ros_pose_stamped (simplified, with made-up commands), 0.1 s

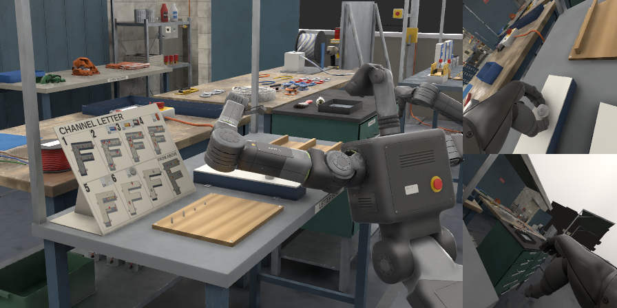R 480 -395 161, 60 -23 -77, 72 -26 64, 86, tips 15 -4 124, 21 98 125, 4 97 125, -13 98 122, -27 94 107. L 536 323 47, 0 0 -100, -99 13 0, 31, tips 15 -24 124, 24 -69 125, 6 -70 125, -10 -39 63, -22 -39 57. Base. Camera -1150 1290 566, 84 -49 -25, -50 -86 1
right_pose: {position: {x: 0.4800, y: -0.3952, z: 0.1614}, orientation: {x: 0.771, y: 0.537, z: 0.194, w: 0.282}}
right_gripper: {position: 0.0863}
right_thumb: {thumb_x: 0.0150, thumb_y: -0.0039, thumb_z: 0.1243}
right_index: {index_x: 0.0207, index_y: 0.0977, index_z: 0.1253}
right_middle: {middle_x: 0.0044, middle_y: 0.0971, middle_z: 0.1253}
right_ring: {ring_x: -0.0126, ring_y: 0.0978, ring_z: 0.1217}
right_little: {little_x: -0.0268, little_y: 0.0944, little_z: 0.1071}
left_pose: {position: {x: 0.5364, y: 0.3231, z: 0.0470}, orientation: {x: 0.661, y: -0.750, z: 0.000, w: 0.002}}
left_gripper: {position: 0.0308}
left_thumb: {thumb_x: 0.0146, thumb_y: -0.0238, thumb_z: 0.1242}
left_index: {index_x: 0.0243, index_y: -0.0693, index_z: 0.1252}
left_middle: {middle_x: 0.0062, middle_y: -0.0698, middle_z: 0.1252}
left_ring: {ring_x: -0.0099, ring_y: -0.0391, ring_z: 0.0630}
left_little: {little_x: -0.0217, little_y: -0.0392, little_z: 0.0574}
base: {forward: 0.0000, left: 0.0000, turn_left: 0.000}

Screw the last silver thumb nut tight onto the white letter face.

right_pose: {position: {x: 0.4800, y: -0.3956, z: 0.1606}, orientation: {x: 0.771, y: 0.538, z: 0.194, w: 0.281}}
right_thumb: {thumb_x: 0.0151, thumb_y: -0.0033, thumb_z: 0.1243}
right_index: {index_x: 0.0206, index_y: 0.0978, index_z: 0.1253}
right_middle: {middle_x: 0.0045, middle_y: 0.0964, middle_z: 0.1253}
right_ring: {ring_x: -0.0125, ring_y: 0.0973, ring_z: 0.1216}
right_little: {little_x: -0.0275, little_y: 0.0978, little_z: 0.1052}
left_pose: {position: {x: 0.5373, y: 0.3231, z: 0.0469}, orientation: {x: 0.823, y: -0.568, z: 0.000, w: 0.002}}
left_gripper: {position: 0.0311}
left_thumb: {thumb_x: 0.0145, thumb_y: -0.0235, thumb_z: 0.1242}
left_index: {index_x: 0.0243, index_y: -0.0694, index_z: 0.1251}
left_middle: {middle_x: 0.0061, middle_y: -0.0703, middle_z: 0.1251}
left_ring: {ring_x: -0.0099, ring_y: -0.0391, ring_z: 0.0650}
left_little: {little_x: -0.0214, little_y: -0.0391, little_z: 0.0587}
base: {forward: 0.0000, left: 0.0001, turn_left: 0.000}
